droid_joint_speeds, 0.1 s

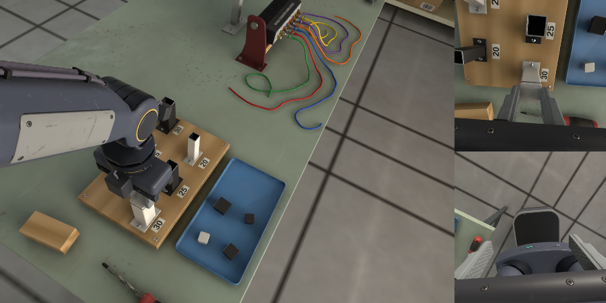R joints -36 30 20 69 -21 100 55, 374 39 360, 0 0 -100, 0 -100 0, 110. L joints 40 -3 -25 116 -13 49 -2, 169 508 115, 0 1 -100, 83 -56 0, 29. Torso joints 469. Camera 241 248 626, 15 56 -81, 99 -9 12

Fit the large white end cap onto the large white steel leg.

[0.00, 0.00, 0.00, 0.00, 0.00, 0.00, 0.00, 0.00, 0.00, 0.02, -0.01, 0.01, 0.01, -0.03, -0.01, 1.00, 0.000]
